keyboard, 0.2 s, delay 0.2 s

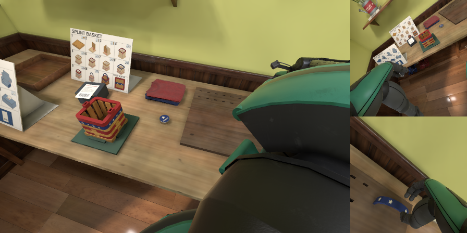R 524 440 613, 2 100 -1, 27 1 96, 34, tips 15 22 124, 24 71 125, 6 71 125, -10 40 66, -21 39 59. L -562 80 -156, -1 100 -1, -9 -1 -100, 96, tips 15 12 123, 21 -106 124, 4 -106 125, -13 -107 122, -28 -104 102. Base. Head -44 45. Camera 567, 3 73 68, 100 -4 0

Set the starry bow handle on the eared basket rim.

R> a3 f16 j1
